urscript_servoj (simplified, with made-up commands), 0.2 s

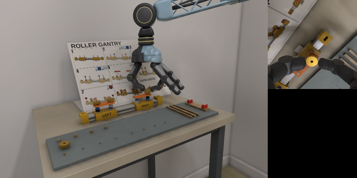R joints 73 85 77 78 -81 78 -163, 700 -475 69, -1 1 -100, -97 23 1, 23, tips 0 -24 158, 30 125 157, 0 21 160, -30 122 159. Torso joints 621. Camera 618 261 272, 18 -95 -26, -98 -17 -5
servoj([1.2685, 1.4806, 1.3354, 1.3577, -1.4203, 1.3684, -2.8474])
rq_move(217)
set_thumb([0.000, -0.024, 0.158])
set_index([0.030, 0.125, 0.157])
set_middle([0.000, 0.021, 0.160])
set_ring([-0.030, 0.122, 0.159])
set_torso([0.621])

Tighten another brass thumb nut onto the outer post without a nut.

servoj([1.2678, 1.4796, 1.3346, 1.3573, -1.4189, 1.3680, -2.8352])
rq_move(218)
set_index([0.030, 0.124, 0.157])
set_ring([-0.030, 0.125, 0.156])
